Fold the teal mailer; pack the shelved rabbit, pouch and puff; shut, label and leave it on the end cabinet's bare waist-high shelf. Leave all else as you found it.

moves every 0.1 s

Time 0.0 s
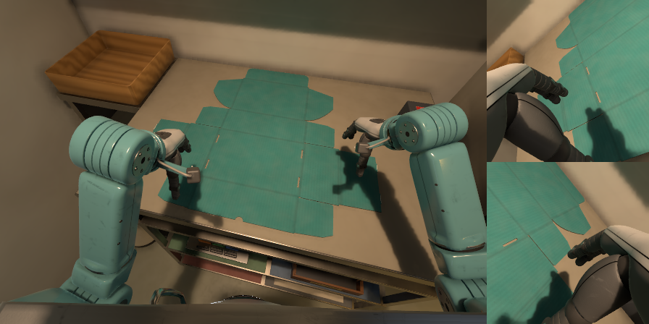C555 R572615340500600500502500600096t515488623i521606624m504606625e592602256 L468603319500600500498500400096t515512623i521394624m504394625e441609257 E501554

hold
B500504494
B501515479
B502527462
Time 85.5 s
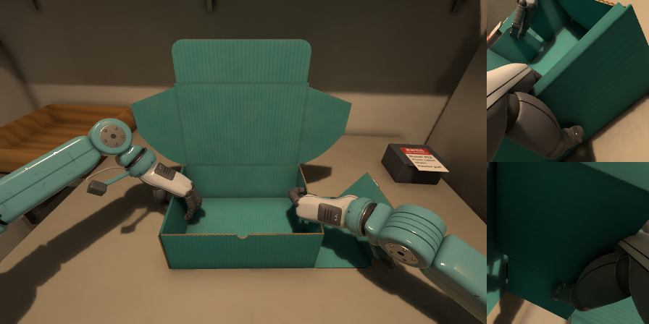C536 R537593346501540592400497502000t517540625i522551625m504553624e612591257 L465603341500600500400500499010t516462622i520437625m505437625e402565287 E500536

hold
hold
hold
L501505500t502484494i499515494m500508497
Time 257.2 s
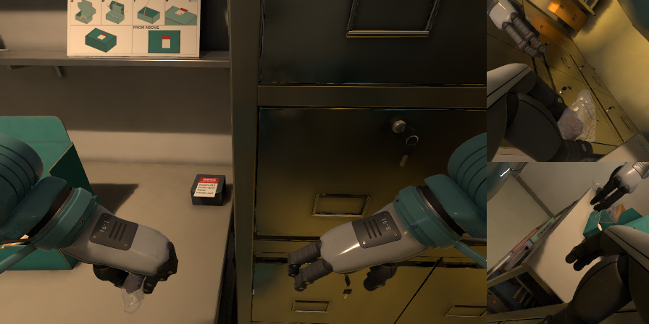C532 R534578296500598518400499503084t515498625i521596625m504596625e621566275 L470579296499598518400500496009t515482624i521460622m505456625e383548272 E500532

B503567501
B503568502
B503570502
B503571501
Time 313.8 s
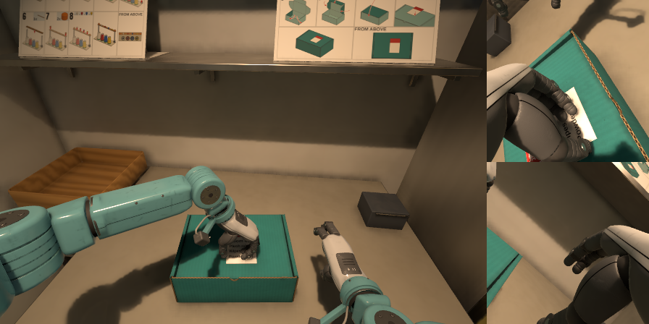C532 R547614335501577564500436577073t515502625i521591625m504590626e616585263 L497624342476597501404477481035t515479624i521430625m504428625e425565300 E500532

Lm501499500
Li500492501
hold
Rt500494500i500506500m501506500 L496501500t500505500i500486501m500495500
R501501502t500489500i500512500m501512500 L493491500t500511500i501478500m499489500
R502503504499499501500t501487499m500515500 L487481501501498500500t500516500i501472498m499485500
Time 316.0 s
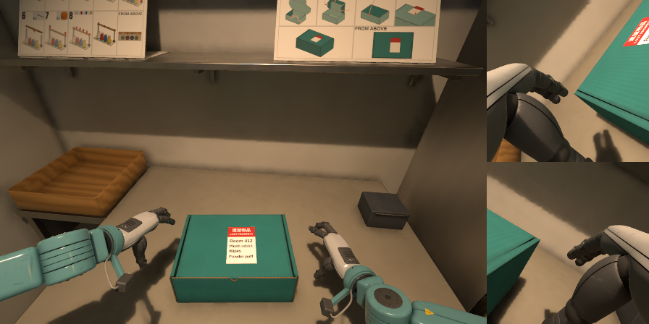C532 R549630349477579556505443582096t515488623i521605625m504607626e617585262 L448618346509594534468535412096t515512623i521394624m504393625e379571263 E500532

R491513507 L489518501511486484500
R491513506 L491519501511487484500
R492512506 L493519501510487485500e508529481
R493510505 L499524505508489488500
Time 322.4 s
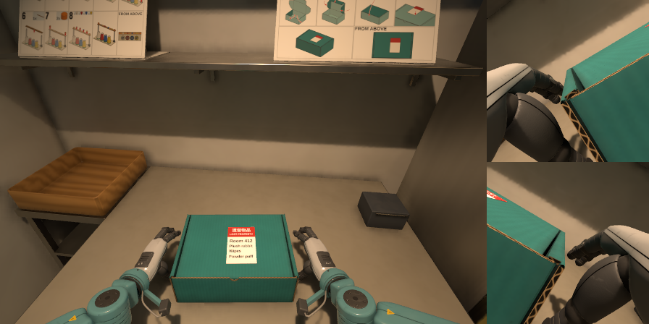C532 R540640353476579556505443582096t515488623i521605625m504607626e608593266 L454641353524579556505557418096t515512623i521394624m504393625e394598255 E500532

R484502501 L516501502
R487500501 L514500501
R489500500 L512501499
R492499500t503499500 L509500499t503500500
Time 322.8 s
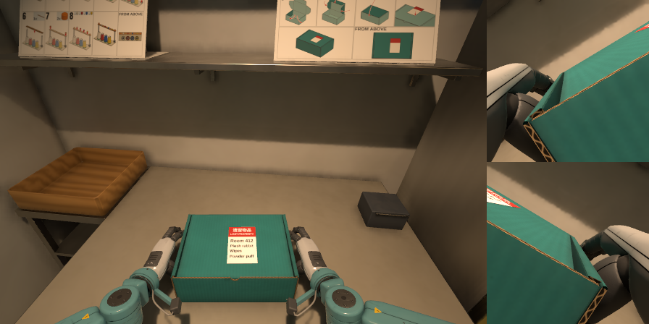C532 R536640354477579557506443582096t510488623i519605624m504607626e604594268 L458641354523579557506557418096t510512623i518394623m504393625e397600257 E500532

R494498500 L507498499
R494494499t507499501 L506495499t507501501
R494491499i504502500 L506491499t508501501
R494492499t509500500 L506492499t509500501i504501501
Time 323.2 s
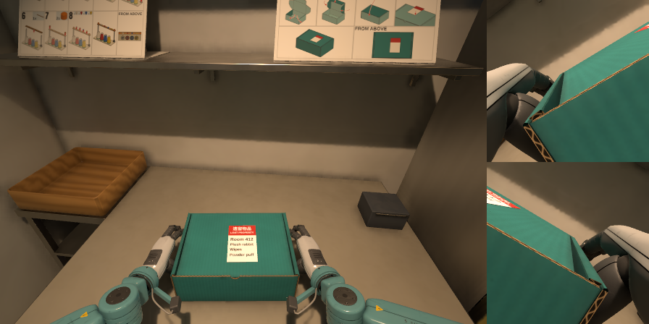C532 R536638354477579557506443582096t511488622i519605624m504607626e605594268 L458639354523579556505557418096t511512623i518394624m504393625e397599257 E500532

Rt510500501 Lt509500500i505501500
Rt510500501i505503500 Lt510500500
Rt511500501i506502500 Lt510500500i506501500
Rt511499500i506502499 Lt511500500i506502501
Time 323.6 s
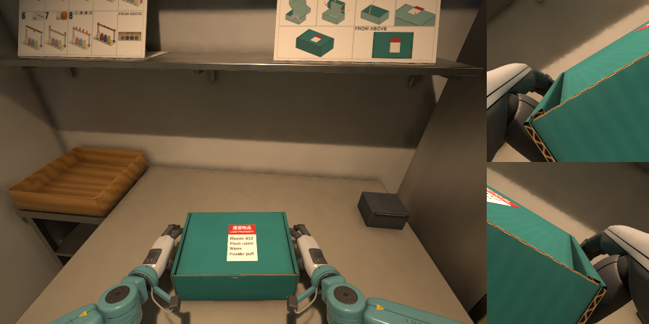C532 R536638354478579557506443582096t512488623i520606624m504607626e605593268 L458639354523579556505557418096t512512622i519394623m504393625e396599257 E500532

Rt512499500 Li506506503
Lt511500500i506507503
Rt512499500 Lt512499500
Rt512500500i505502500 Lt513498500i505507502 B499500500
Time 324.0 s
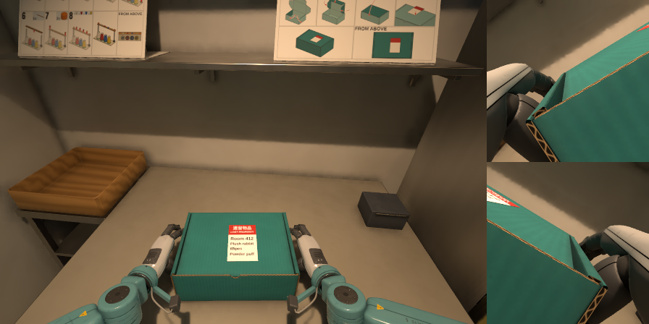C532 R536638354478580556506443582096t513488623i521605624m504607626e605593269 L458638354522579557505557418096t514513622i521396625m504393625e396599257 E500532

Rt513500500
Ri505502499 Lt512497501i505507502 B498500499
Rt514500500i505502499 Lt511495501 B497500499
Rt515501500 Lt510494501i505507501 B496500499
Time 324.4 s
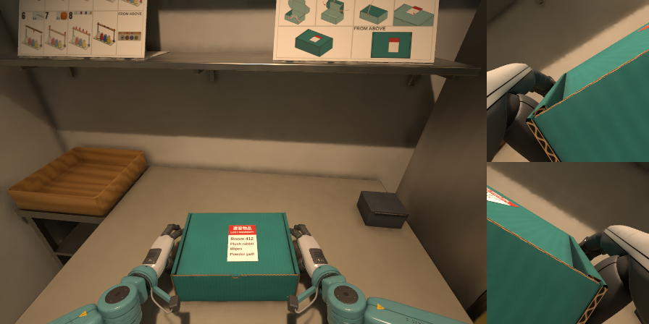C532 R537638354478580556505443582096t514487622i521605624m504607626e605593269 L457638354522579557505557418096t515514622i521397625m504393625e396599257 E500532

Rt516501500 Lt511495501 B495500499
Rt516501500i505502499 Lt507494502i504508502 B494500498
Ri505501500 Lt506494502i504510503 B494501498
Rt514502500i504499500 Lt507495501i504511503 B494501498
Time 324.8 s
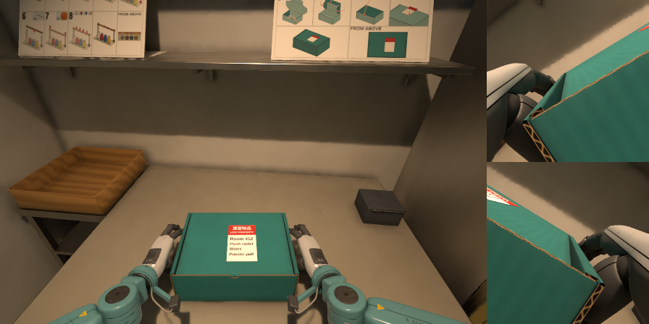C532 R536638354478580556505443582096t515487622i522604624m504607626e605593269 L457638354522579557506557418096t513513622i521398625m504393625e396599258 E500532

Rt513502500i504498500 Lt504495501 B493500498
Rt511503501i503497501 Lt506495501i505511502 B492500498
Rt509504501i503494502 Lt502494501 B492500498
Rt507505501i503493502 Lt507495501i505510502 B492501497
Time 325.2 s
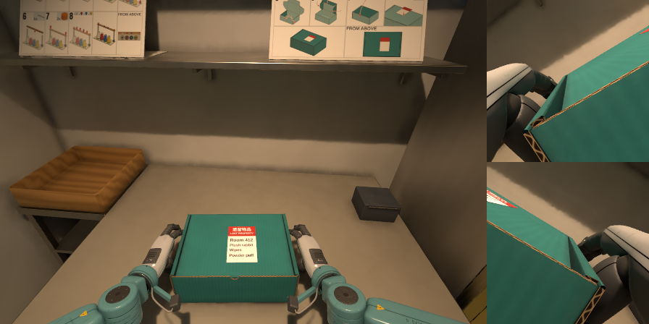C532 R536638354478580556505443582096t515485622i521602625m504607626e605593269 L457638354522579557507557418096t512512621i520402626m504393625e396599258 E500532

Rt508506501 Li505510502 B491501497
Rt506507502i503494502 Li506508502 B490501497
Rt507509502i503493502 B490500497
Rt504510503 Li506508502 B490500497
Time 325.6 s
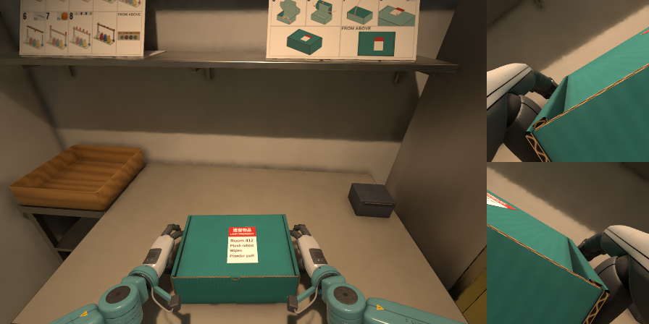C532 R536638354478579557506443582096t512486621i520598626m504607626e605593269 L458638354522579557507557418096t513511621i520404627m504393625e396599258 E500532

Rt507509503i504495501 Li506506501 B490501497
Rt506508503 B490501497
Rt508506502 Li506504501 B490500497
Rt508505501i504495501 Lt505498501i506504501 B489500497
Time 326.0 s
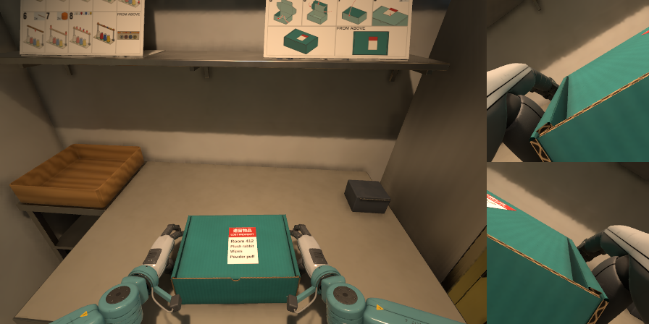C532 R536638354478579557506443582096t511490623i520598626m504607626e605594269 L458638354522579557507557418096t514510622i521404627m504393625e397599258 E500532

Ri505495501 Lt506498501i506503501 B489501497
Rt508503500 Lt505498501i506503500 B489501497
Rt508501500i505494501 Lt506498501i506502500 B490501497
Ri505494502 Lt505498501i506502500 B490500497
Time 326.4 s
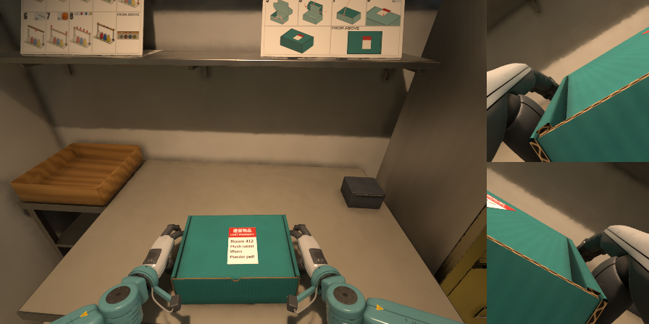C532 R536638354478579557506443582096t511491622i520597626m504607626e605594269 L458639354522579557507557418096t514510622i521404626m504393625e397599258 E500532

Rt508502501i505493502 B490500497
Ri505494501 Lt503498500i506502501 B490501497
Ri505496501 Lt501498500 B490501497
Rt506502500i505498500 Lt506499500 B491500497
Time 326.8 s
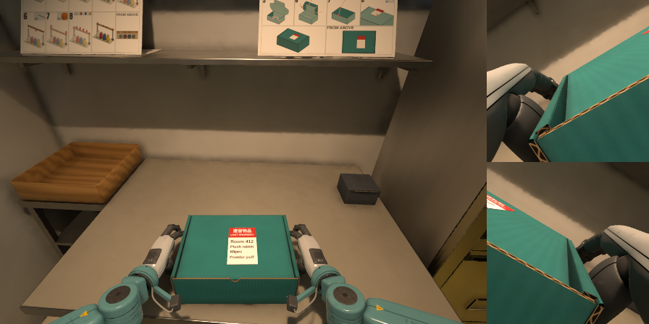C532 R537638354478579557506443582095t512491623i520596627m504607626e605594269 L458639354522579557507557418095t512508622i521403626m504393625e397599258 E500532

Rt507501500 Lt502499500 B492500498
Lt507500500 B492501498
Ri506496501 Li506502500 B492501498
R491498498 Lt505499500i506501500 B493500498
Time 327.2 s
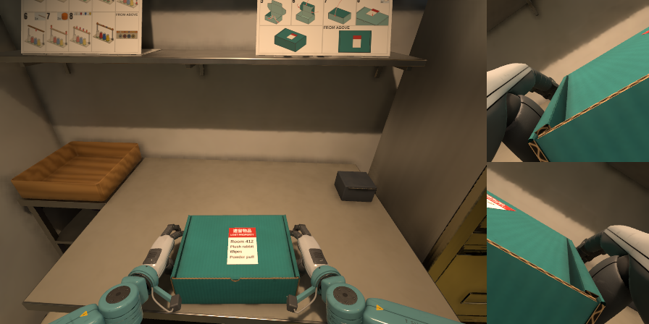C532 R537638354478579557507443582096t512491622i520596626m504607626e605594269 L458639354522579557507557418096t513509622i521403626m504393625e397599258 E500532

Lt506499501 B493500498
Lt505499501 B494500498
B495500498
Ri505497501 Lt506499500i506502501 B495501498
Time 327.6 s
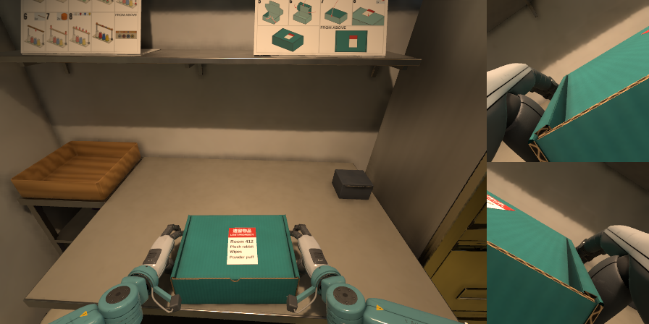C532 R537638354478579557507443582096t513491622i521596626m504607626e605594269 L457639354522579557507557418096t513509623i521403626m504393625e397599257 E500532

B496501499
Lt504499500i506502500 B497500499
Ri506498500 Li506501500 B497500499
Ri506499500 Lt506499500
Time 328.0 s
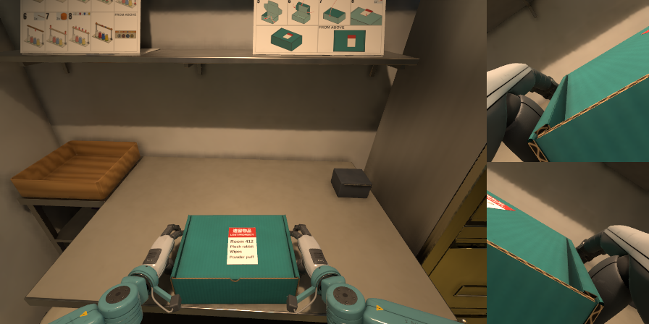C532 R536638354478579557507443582096t513491622i521596626m504607626e605594268 L457639354522579557507557418096t513508622i521402626m504393625e396599257 E500532

hold
Ri505498501 Lt502499500i506502501
Ri505497501 Li506503501 B499500500
Ri505498500 Lt506500501i506502501 B497500499
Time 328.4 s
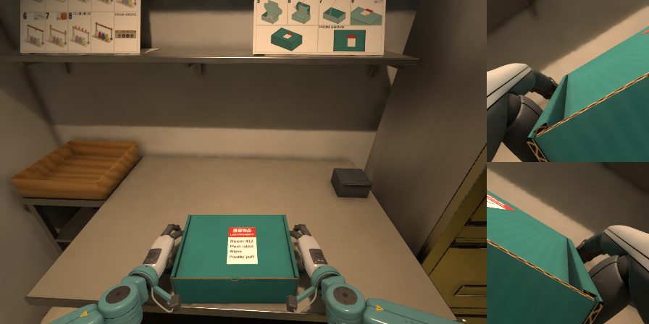C532 R536638354478579557507443582095t513491622i521596627m504607626e605594268 L457639354522579557507557418095t512508622i521402626m504393625e396599257 E500532

Ri506499500 Lt507500501i506502500 B496500499
B495500499
Ri505497501 Li506501500 B495500498
Lt504499500i506502501 B494500498
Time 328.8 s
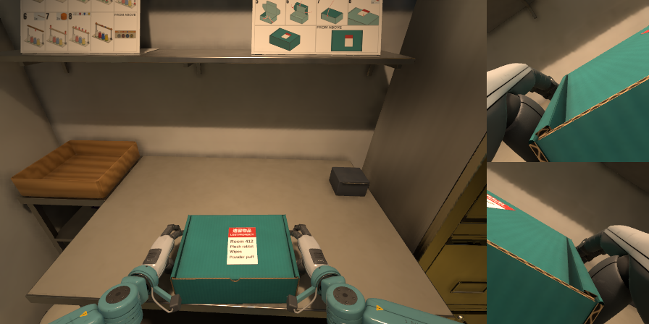C532 R536638354478579557507443582096t513491622i521597626m504607626e605594269 L457639354522579557507557418096t513508623i521402626m504393625e396599258 E500532

Lt506500500i506503501 B492501498
Lt502499500i506503501 B491501498
Ri505498500 Lt505500500i506502500 B491501497
Lt506499500 B491500497
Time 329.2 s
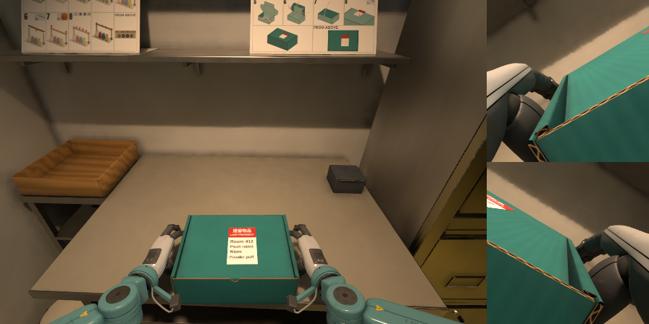C532 R537638354478579557507443582096t513491622i521597626m504607626e605594269 L457638354522579557507557418096t513509622i521402626m504393625e397599258 E500532

B490500497
Lt502499500 B490500497
Lt505499500i506503501 B490501497
Ri505497501 B490501497
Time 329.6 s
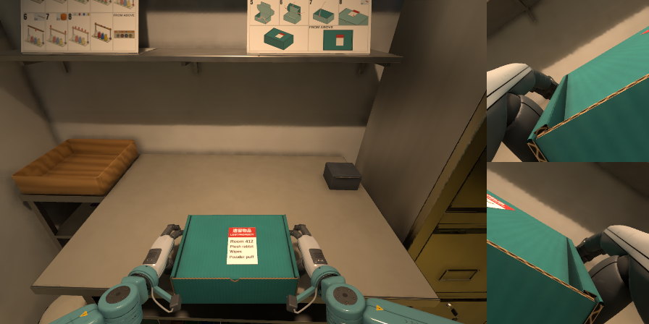C532 R536638354478579557507443582096t513491622i521597626m504607626e605594269 L457638354522579557507557418096t512508622i521402626m504393625e396599258 E500532

Lt507500501i506504501 B490501497
Ri505496501 Lt506499501i506504501 B490500497
Lt502499500i506504501 B491500497
Lt506499500i506504501 B492501498
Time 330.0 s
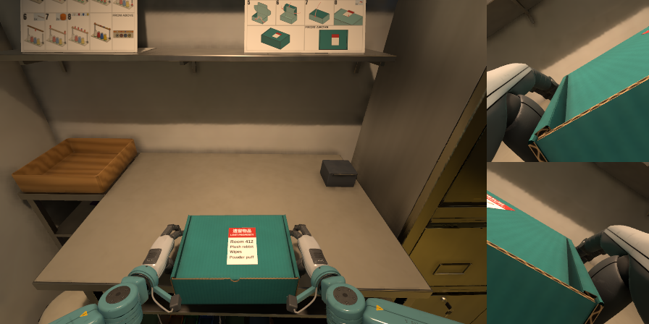C532 R536638354478579557507443582096t513491622i521596626m504607626e605594269 L457638354522579557507557418096t512509622i521403626m504393625e396599258 E500532

Ri504496501 Lt502499500 B493501498
Li506506502 B493500498
Ri504495501 Lt506499501 B494500498
Lt507499501i506504501 B496500499
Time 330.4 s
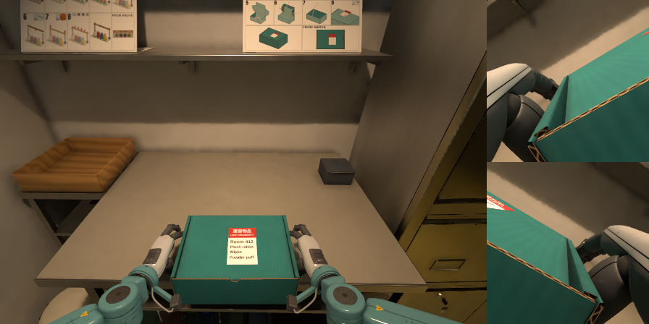C532 R536638354478579557507443582096t513491622i521596626m504607626e605594269 L457638354522579557507557418096t513510622i521405627m504393625e396599258 E500532

Li506502500 B497500499
Li506500500
Lt506498500i507500500
Ri505496501
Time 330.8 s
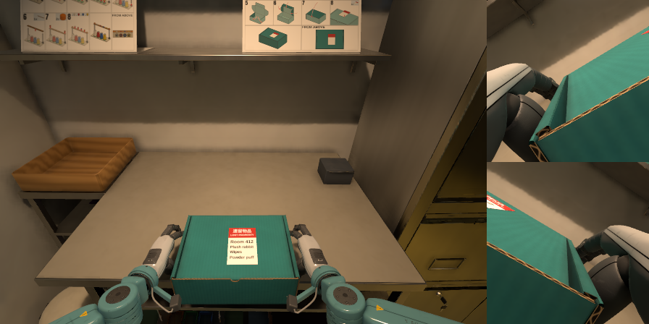C532 R536638354478579557507443582096t513490622i521596626m504607626e605594268 L457639354522579557507557418096t513509622i521403627m504393625e396599257 E500532

Lt502498500i507500500
Lt505499500
Li506500500
Ri505495501 Lt505500500
Lt506500501
hold
Ri505496501 Lt505500500
Lt506500500i506500500
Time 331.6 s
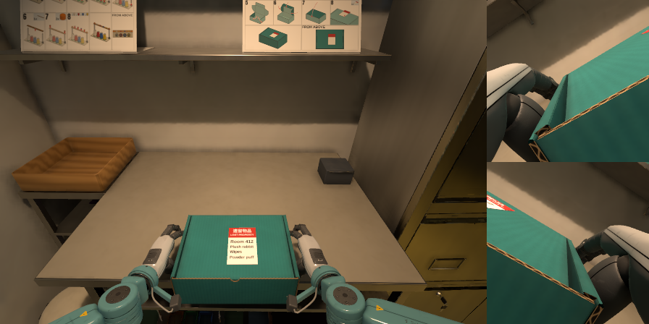C532 R536638354478579557507443582096t513490622i521596627m504607626e605594268 L457639354522580556507557418096t513508623i521402626m504393625e396599257 E500532

hold
Ri505497500 Lt505500500
Lt506500500
Ri505497501 Li506501500
Ri505495502
Li506502501
Ri505497500 Li506501500
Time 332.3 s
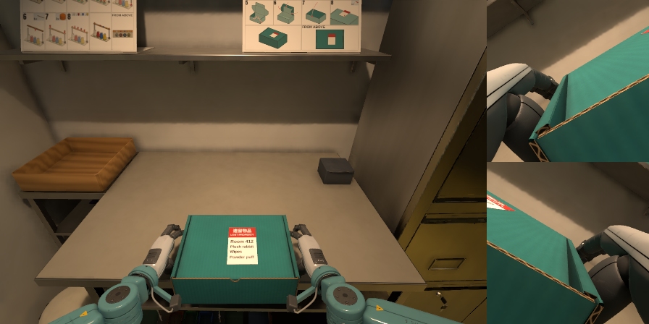C532 R537638354478579557507443582095t513491622i521596627m504607626e605594268 L457639354522579557507557418096t513508622i521402626m504393625e396599257 E500532

Ri505499500 Li506502500
R495499499i505500499 L513498499
R501499500499497501500i505499500 L521499501500504499500t502499500
R510499500 L531499501500505499500t506499500i505503501
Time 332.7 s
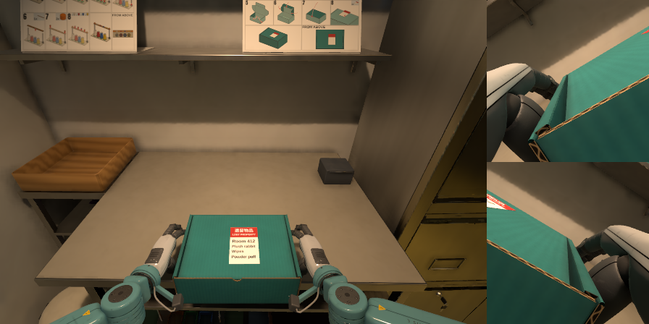C532 R538638354478579557506443582096t513491622i520597626m504607626e606593268 L459639355522580556506557418096t513509622i521402625m504393625e398600258 E500532

R519499499i505496501 L540499499t505499500
R524499497 L545499497501504500500t507500501i506505502
R526499496i506495501e519487490 L546499496e525509512
R525499496i506495502 L545499496t506499500i507505501
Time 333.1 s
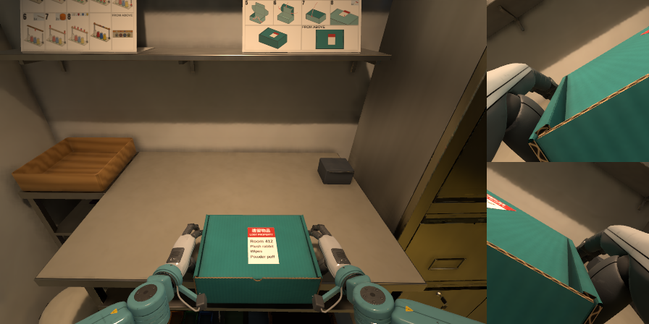C532 R551638354478579557507443582096t513491622i520597626m504607626e614589263 L473639355523579557505557418096t513509623i520403626m504393625e406604262 E500532

R524500496 L544500496500504499500t507499500
R519502496 L540502496t504499500
R512504497i507497500 L532504496t506499501i507506502
R504506498i507498500 L525506497t502499500
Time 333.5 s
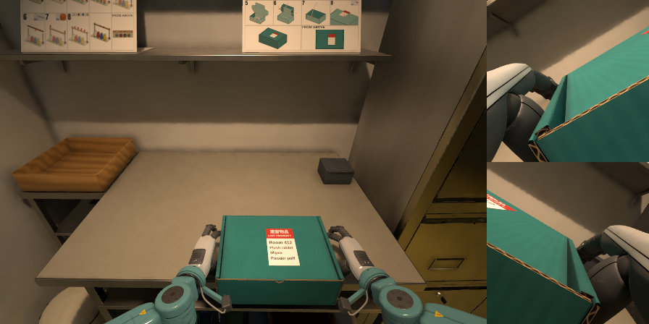C532 R562638353478579557507443582095t513491622i520597627m504607626e619585259 L484639355523579557505557418096t512509622i520403626m504393625e415607264 E500532

R500507498i507499500 L520506497i508506501
R498506498 L513506497t507501500i508506501
R501505498 L505505497t508501500i508506501
R507503497499498499500i506495501 L495502496
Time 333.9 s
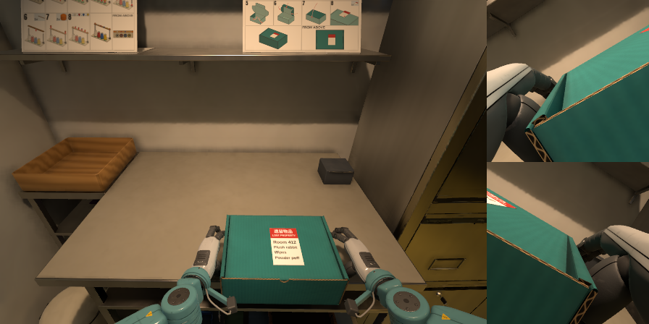C532 R566640353477579557507443582095t516493623i523600626m504607626e620585257 L486640354524579557505558418095t513507623i522399625m504393625e417608264 E500532

R515500495500499498500i504494501 L485497494t501501500i506508502e479492497
R519494489503501496500t501499500 L476486490t501502500i504508501
R519485480508503493500t497496501i497503500e514488484 L471472484t498504501i498497500
R515481472511505490500i495509498e514488482 L472464478500501501500t498504500i495489498
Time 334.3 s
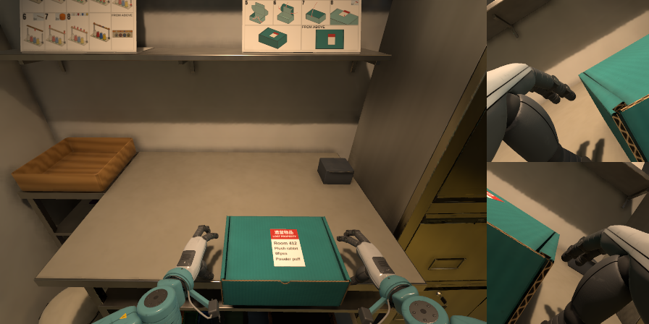C532 R573637348483577561505438579095t518491623i526596627m504607626e624582252 L478634350525579556503557418095t517509623i528406627m504393625e406604261 E500532

R514478469512506489500t497497500i495509498 L474461477500501501500t500503500i494488497
R511481469513506490500i497506498 L478463478499504502500t500501500
R507486469514505492500 L486470479499508504500
R500494470515504495500 L493476481499512507500i499497499
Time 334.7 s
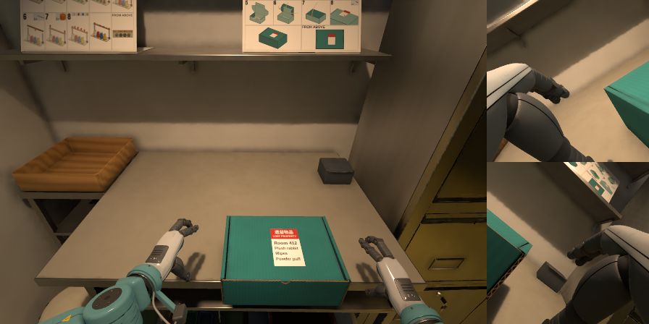C532 R578629337497567574501426567096t516488623i521605625m504607626e628579244 L469620341526580554498556417096t516512623i522397625m504393625e391594258 E500532

R494502472517502497500 L499481482498514509500
R489508473518500499500 L501482483498516509500
R488509473518500500500 L502482484498517509500e481468505
R488508476516500500500 L502482483498517509500e483467505
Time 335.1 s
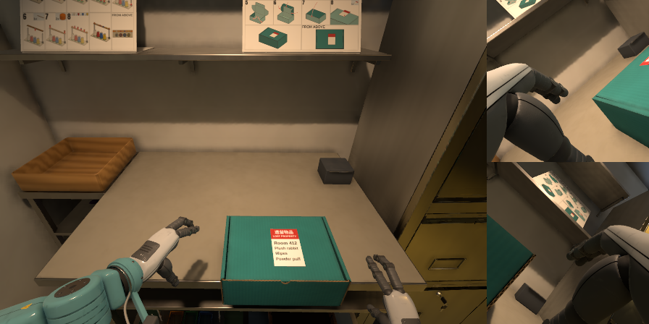C532 R575629324501544590500410544096t515488623i521603625m504607626e624587240 L469611332526585546470552420096t516512623i521395624m504393625e382582259 E500532

R491506482512500500500 L502482483498516509500e486469504
R494504488508500500500 L502483483498516509500
L502483483498516509500
L502483483498517510500
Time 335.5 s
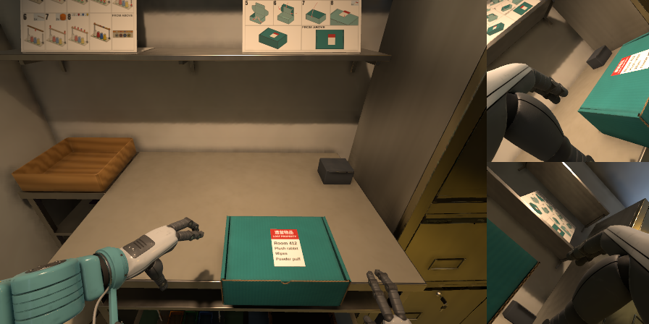C532 R572631318501532595500405532096t515488623i521603625m504607626e620593239 L469604324524589538446545429096t516512623i521395624m504393625e377570260 E500532

L502483483498517510500
L502483483498516509500
R500500500 L502483482497516509500
L502482482497517509500
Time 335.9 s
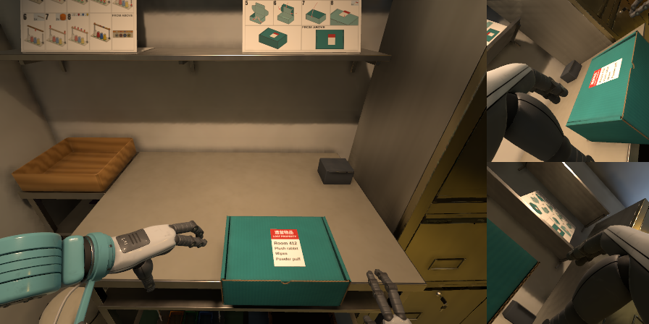C532 R572631318501532595500405532096t515488623i521603625m504607626e620593239 L470597317519593530425534444096t516512623i521394624m504393625e375559262 E500532

L503482482498517509500
L503483483498516510500
L503484482497516510500
L503483482497517509500
